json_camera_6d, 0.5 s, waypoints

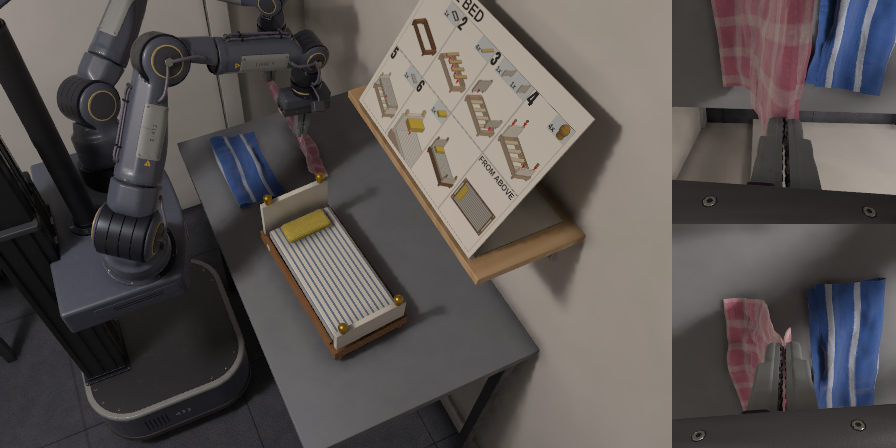R -83 -222 1484, -12 63 77, -90 25 -34, 3. L -169 -377 1598, -11 63 77, -90 26 -34, 2. Base. Camera 2019, 1 -59 -81
{"right": {"position": [-0.083, -0.222, 1.484], "rotation": [0.412, 0.736, -0.537, -0.904, 0.254, -0.345], "gripper": 0.003}, "left": {"position": [-0.169, -0.377, 1.598], "rotation": [0.411, 0.736, -0.538, -0.905, 0.256, -0.340], "gripper": 0.002}, "base": [0.000, 0.000, 0.000]}

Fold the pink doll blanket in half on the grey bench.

{"right": {"position": [-0.098, -0.240, 1.447], "rotation": [0.412, 0.737, -0.536, -0.896, 0.221, -0.385], "gripper": 0.004}, "left": {"position": [-0.185, -0.396, 1.561], "rotation": [0.411, 0.735, -0.539, -0.897, 0.221, -0.383], "gripper": 0.003}, "base": [0.000, 0.000, 0.000]}
